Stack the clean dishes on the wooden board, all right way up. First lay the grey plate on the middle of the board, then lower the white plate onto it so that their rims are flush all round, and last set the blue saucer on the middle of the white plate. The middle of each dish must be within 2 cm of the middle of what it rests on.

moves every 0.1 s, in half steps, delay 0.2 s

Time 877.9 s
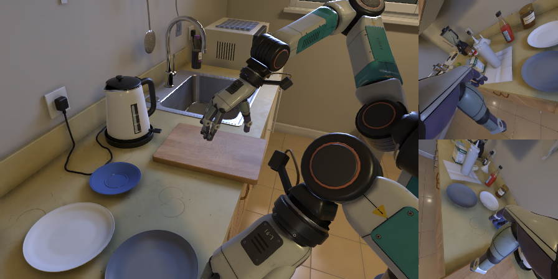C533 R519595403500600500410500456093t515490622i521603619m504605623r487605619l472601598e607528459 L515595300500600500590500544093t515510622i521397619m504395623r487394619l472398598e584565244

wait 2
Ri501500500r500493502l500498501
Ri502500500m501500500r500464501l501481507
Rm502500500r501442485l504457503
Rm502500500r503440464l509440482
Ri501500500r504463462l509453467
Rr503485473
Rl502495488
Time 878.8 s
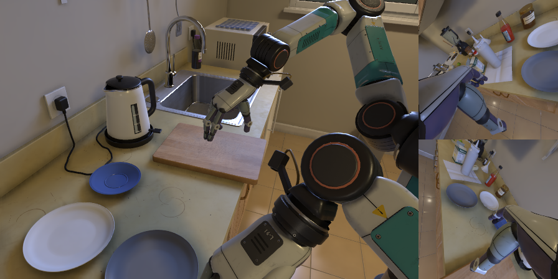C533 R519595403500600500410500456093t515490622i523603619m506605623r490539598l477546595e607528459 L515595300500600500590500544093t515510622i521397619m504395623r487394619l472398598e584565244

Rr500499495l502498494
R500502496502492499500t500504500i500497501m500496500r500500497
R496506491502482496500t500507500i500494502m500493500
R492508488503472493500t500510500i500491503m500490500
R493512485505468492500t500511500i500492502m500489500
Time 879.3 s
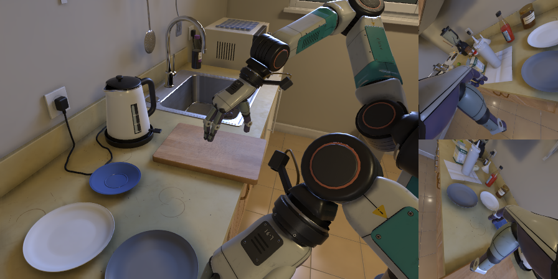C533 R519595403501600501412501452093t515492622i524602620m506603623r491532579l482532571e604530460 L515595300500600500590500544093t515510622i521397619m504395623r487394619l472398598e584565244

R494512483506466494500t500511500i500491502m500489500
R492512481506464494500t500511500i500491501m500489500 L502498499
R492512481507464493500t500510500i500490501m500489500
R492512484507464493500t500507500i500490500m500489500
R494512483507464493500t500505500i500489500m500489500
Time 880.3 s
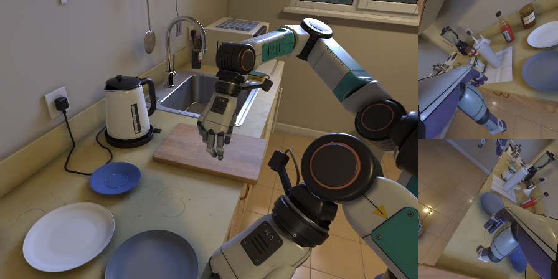C533 R515602394507598517462518410036t515519622i524571623m506568623r491532578l482532571e576551464 L515595300500600500590500544093t515510622i521397619m504395623r487394619l472398598e584565244

R495510482508468497500t500504500
R497508488506476498500t500505500e459550488
R498506494504480500500t500503499i500498499m500498499e477500486
R498506489506476501500t500501500i500499500m501500500
R495510482507470500500t500501500 L501500497
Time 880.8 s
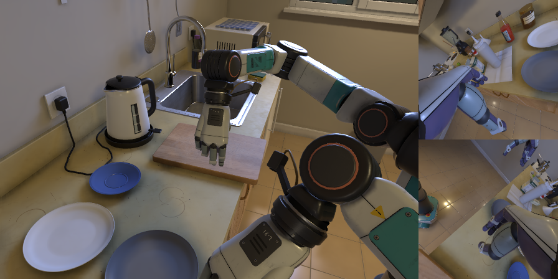C533 R513605391503597526489526404023t515527622i524565623m506565623r491532578l482532571e564563461 L515595300500600500590500544093t515510622i521397619m504395623r487394619l472398598e584565244

R494512480510466501500t500508498i499497499m500497499r500499498l501500499
R494512480508464502500t500502500i500501500m499500500r500499500l500501500
R495512482508464502500m500501500
R496512483508464502500l500500501
R496512483507464503500
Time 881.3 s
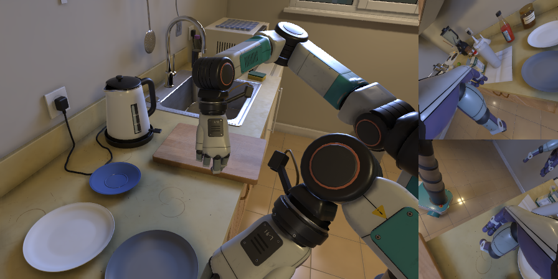C533 R511608386493594533518534408016t515532621i523563623m506563622r492531578l482532570e557547452 L515595300500600500590500544093t515510622i521397619m504395623r487394619l472398598e584565244

R497512485508466505500
R496512486508466505500r500500499
R496512483508464505500
R496514483508464505500
R497514485509464506500
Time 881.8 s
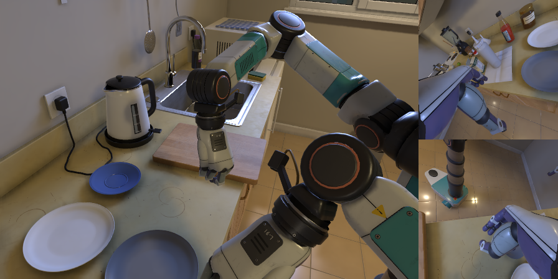C533 R509612381479591536547542422020t515530622i524565623m507565623r492531578l481532571e551541444 L515595300500600500590500544093t515510622i521397619m504395623r487394619l472398598e584565244

R496512486507464507500
R496512486506464506500
R497512485504464507500
R497512485505464508500
R496512486505464508500
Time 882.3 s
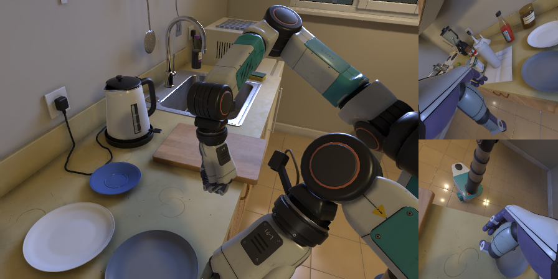C533 R508615377462587532568550445020t515530622i524565623m507565623r492531578l481532571e547538437 L515595300500600500590500544093t515510622i521397619m504395623r487394619l472398598e584565244

R496512486504464509500
R496512486504464509500
R496512486503464508500
R496512486503464508500
R495512489501466509500
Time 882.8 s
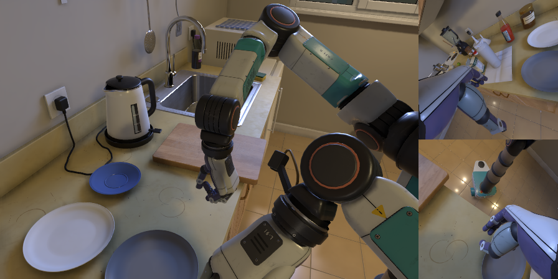C533 R506619373446582519577558473020t515530622i524565623m507565623r492531578l481532571e544537433 L515595300500600500590500544093t515510622i521397619m504395623r487394619l472398598e584565244

R495514489501464509500
R496514486501464509500
R496514486499464510500
R494516487499464510500
R495518489499464510500
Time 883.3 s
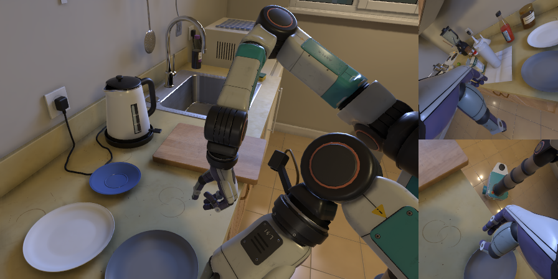C533 R504622368436577500577564501020t515530622i524565623m507565623r492531578l481532571e543538432 L515595300500600500590500544093t515510622i521397619m504395623r487394619l472398598e584565244

R494518487498464511500
R494518487497464509500
R493520490497464509500
R493520490497464509500
R495520489495464508500 L503498501
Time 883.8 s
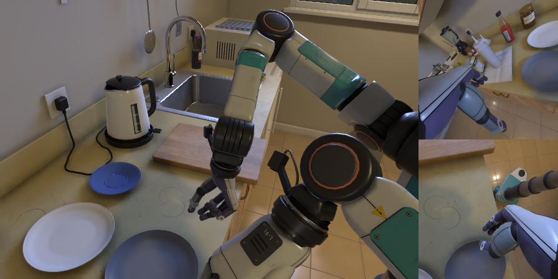C533 R501628364433570475566571525020t515530622i524565623m507565623r492531578l481532571e542542434 L515595300500600500590500544093t515510622i521397619m504395623r487394619l472398598e584565244

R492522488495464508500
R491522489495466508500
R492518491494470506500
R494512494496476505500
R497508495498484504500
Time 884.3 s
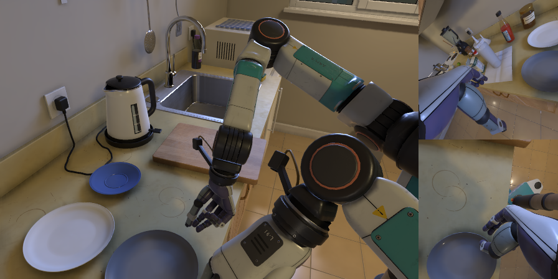C533 R500633359441564451549577541020t515530622i524565623m507565623r492531578l481532571e542547437 L515595300500600500590500544093t515510622i521397619m504395623r487394619l472398598e584565244

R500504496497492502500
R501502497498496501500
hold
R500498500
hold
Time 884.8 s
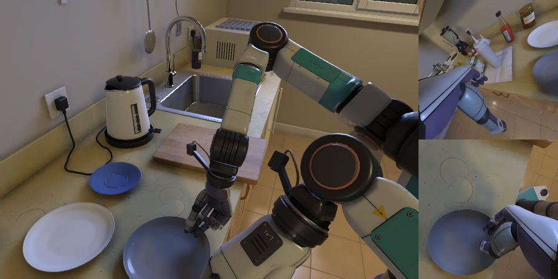C533 R499635358445561443542579544020t515530622i524565623m507565623r492531578l481532571e542548438 L515595300500600500590500544093t515510622i521397619m504395623r487394619l472398598e584565244

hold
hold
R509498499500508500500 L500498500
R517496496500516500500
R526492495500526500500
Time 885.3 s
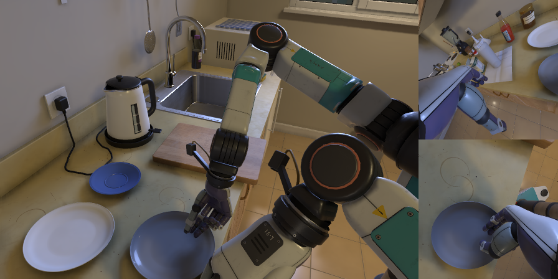C533 R499635358444561444544579543020t515530622i524565623m507565623r492531578l481532571e542548437 L515595300500600500590500544093t515510622i521397619m504395623r487394619l472398598e584565244

R533490495500534500500
R538490492500536500500
R538492492500538500500
R538494492500538500500
R536496493500538500500e486488471
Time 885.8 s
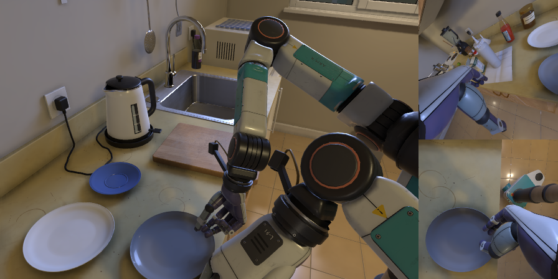C533 R508633357430561464554579528020t515530622i524565623m507565623r492531578l481532571e540544432 L515595300500600500590500544093t515510622i521397619m504395623r487394619l472398598e584565244

R536502493500538500500e483492466
R533508493499536498500
R524510494499526498500
R515510497500516500500
R509508499500508500500
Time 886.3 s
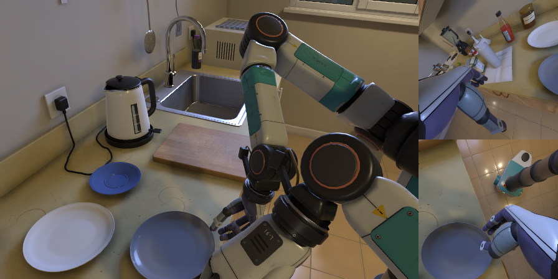C533 R516634356422561488561579509020t515530622i524565623m507565623r492531578l481532571e536541423 L515595300500600500590500544093t515510622i521397619m504395623r487394619l472398598e584565244

R504504500500504500500
hold
hold
hold
hold
R498518501
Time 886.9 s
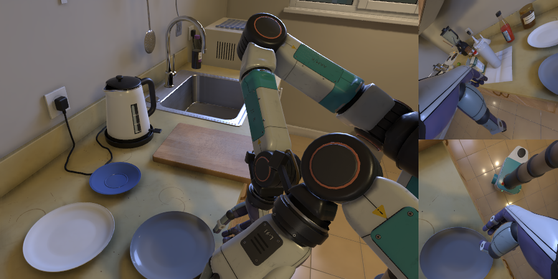C533 R517635356421561491561579507020t515530622i524565623m507565623r492531578l481532571e535541421 L515595300500600500590500544093t515510622i521397619m504395623r487394619l472398598e584565244

R497536502
R488542500
R483538499
R478522500
R470512498t500502500i501503501m500502502 L500500500
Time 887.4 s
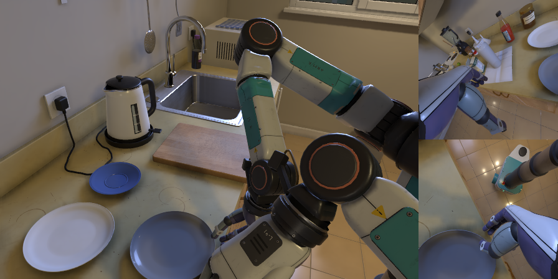C533 R515642356421561492561579507018t515530622i523562623m507563622r492531578l481532571e532545418 L515595300500600500590500544093t515510622i521397619m504395623r487394619l472398598e584565244

R463508498t500505500i501502501m500500503e496508498 L497502499
R466506498t500506500i501502501m500501503e496508498
R476508499t500506500i501501500m500500502e496506498
R490506499t500505500i501505501m500506502
Rt500505500
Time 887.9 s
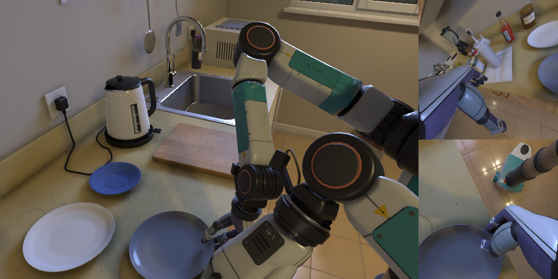C533 R509644356422562491561579507006t515535622i523556621m506555621r492531578l481532571e531546418 L515595300500600500590500544093t515510622i521397619m504395623r487394619l472398598e584565244

Rt500505500i500508502
Rt500505500
Rt501510495i500502500m500497499r500500498l501500499
Rt502520489i499495498m500491496r500499496l502499497 L497500499
Rt504527484i499491496m499487493r500499496l502499496
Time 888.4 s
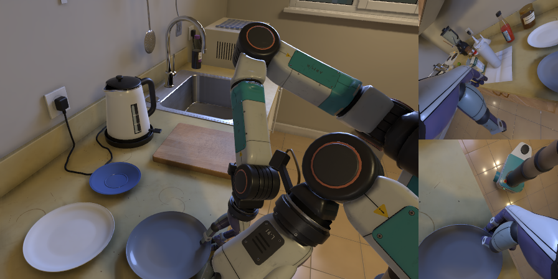C533 R508644355422562491561579507000t515541622i523557622m506556622r492531578l482532570e531546418 L515595300500600500590500544093t515510622i521397619m504395623r487394619l472398598e584565244

R497504502t504529483i498489497m499487493r500499496l502499496
R498492501500500507500t504531481i498489496m499486492r500499496l502500496
R499476503498502516500m498485492r500499496l501499496
R501460502498500523500i499488495m498484491r500499496l501499496
R504450500499500527500r500499496l501499496
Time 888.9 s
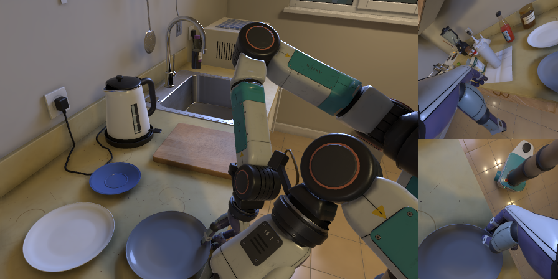C533 R508642356419558491557582506000t515543621i522556621m505555621r492529572l483531563e532545419 L515595300500600500590500544093t515510622i521397619m504395623r487394619l472398598e584565244

R504446500497500528500m499485492r500499496l501500497
R503444501497500525500i498489496m499486492r500499496e513486513
R503440501499500520500t504532480r500500496l500501499e516484514
R503436501498500516500
R500440500499500513500m500488494r500500497l500501499
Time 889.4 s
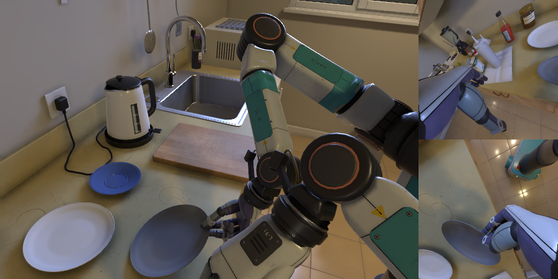C533 R508627356408538490538592504000t516541622i523555621m505553620r492528567l484530559e535540422 L515595300500600500590500544093t515510622i521397619m504395623r487394619l472398598e584565244

R502452499499500510500
R500472500500502507500
R500490500r500501497
R500498500499500503500
hold
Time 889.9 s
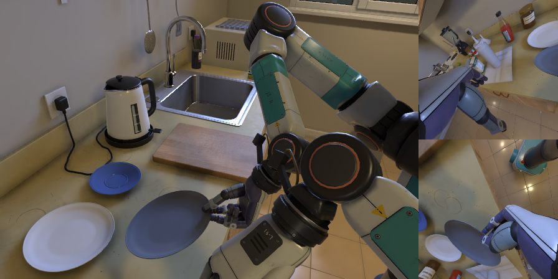C533 R508617356406532490532595504000t516541622i523555621m504552620r492528565l483531557e539536424 L515595300500600500590500544093t515510622i521397619m504395623r487394619l472398598e584565244

R503498501499500503500
hold
hold
hold
Rt502533479m501489494
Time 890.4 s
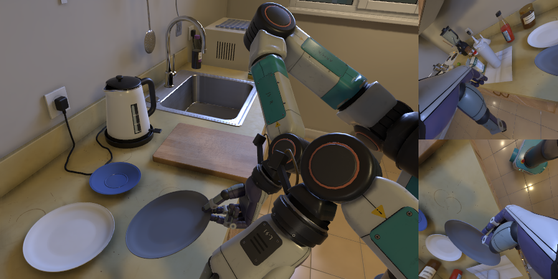C533 R508617356406532490531595503000t516541622i523555621m504552620r492529564l483531557e539536424 L515595300500600500590500544093t515510622i521397619m504395623r487394619l472398598e584565244

hold
R502496499
hold
R501496502500500504500
hold
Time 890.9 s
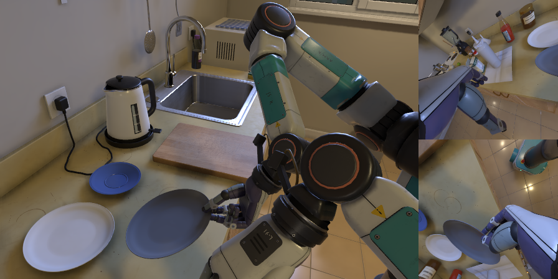C533 R508617355406532490531595503000t516541622i523555621m505553620r492529564l483531557e539536424 L515595300500600500590500544093t515510622i521397619m504395623r487394619l472398598e584565244

hold
R503498508500504500500t501531481i498490496m500490495
R504498517498512501500t501530482m500491495
R505498530499520503500t500529483i499491497m499491496
R507498543501528502500m498491496
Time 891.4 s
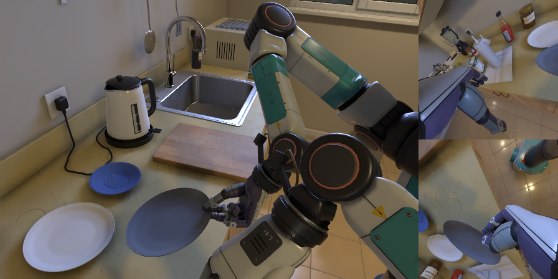C533 R508616358405531494531595502000t516541622i522555621m507553621r492529564l483531557e540536425 L515595300500600500590500544093t515510622i521397619m504395623r487394619l472398598e584565244

R506498553501534502500t500528484i499491497
R506498558499538503500i499492497e505512523
R505496559499538503500
R505498559501538502500
R505498559501540502500
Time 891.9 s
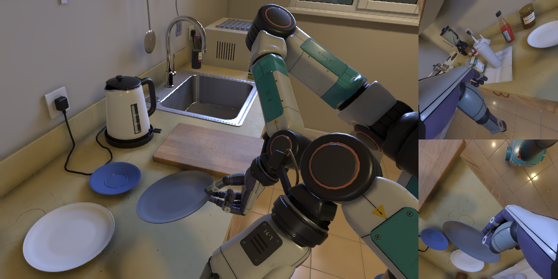C533 R509616373408531523530595492000t515541622i523555621m505553621r492529564l483531557e541538430 L515595300500600500590500544093t515510622i521397619m504395623r487394619l472398598e584565244

R506498558501540502500
R505496559501538502500
R503496560499538503500
R504498562501540502500
R506498561501540502500e514522529
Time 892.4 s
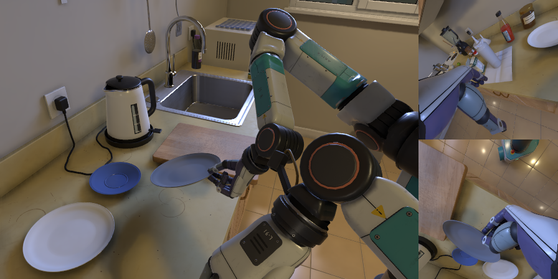C533 R511616391422531555525595481000t515541622i523555621m505553621r492529564l483531557e545541437 L515595300500600500590500544093t515510622i521397619m504395623r487394619l472398598e584565244

R505498559501538502500e515526531
R506498561501538502500e517524530
R503496560501538502500e520524530
R500498559503538501500e520528530 L500500500
R501498561503540501500
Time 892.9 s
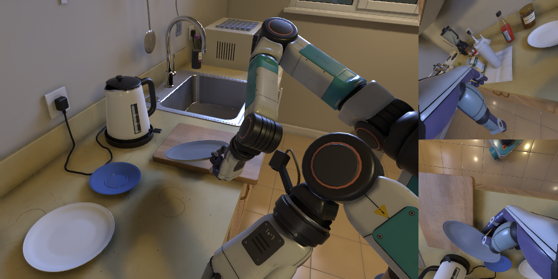C533 R512616408447532579517595473000t515541622i523555621m505553621r492529564l483531557e550548447 L515595300500600500590500544093t515510622i521397619m504395623r487394619l472398598e584565244

R503498563503540501500e522520526
R503496563502538503500e523498516
R503498560502536503500e521488510
R501506549503530501500e512496507
R501518538502522499500t500527484m500492496e506494501
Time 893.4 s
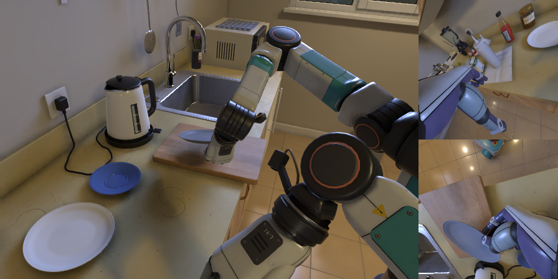C533 R514617426479532592506595469000t515541622i523555621m505553621r492529564l483531557e557552454 L515595300500600500590500544093t515510622i521397619m504395623r487394619l472398598e584565244

R501526521496512500500e503490498 L500500500
R502528506490504499500e506502506
R501528502486500500500e510518512
R501530502484500498500e513526516
R501528502484500498500
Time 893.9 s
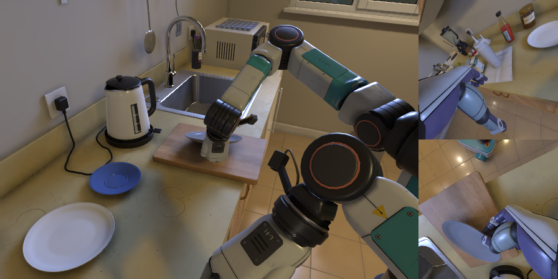C533 R514624431490539591504592461000t515541622i523555621m505553621r492529564l483531557e560554457 L515595300500600500590500544093t515510622i521397619m504395623r487394619l472398598e584565244

R503526501484500498500
R501526502483500499500
R501528502483500499500
R501524502484500498500t501525486m500490495
R501518502489500498500
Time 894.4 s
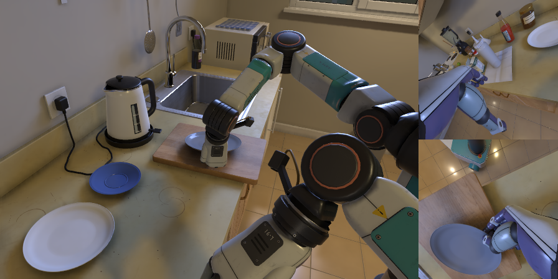C533 R514633431491553584505584447000t514543621i523556621m506555621r492529564l483531557e563557460 L515595300500600500590500544093t515510622i521397619m504395623r487394619l472398598e584565244

R501510502493500500500
R500504500t501523488i498491497m499489495
hold
hold
hold
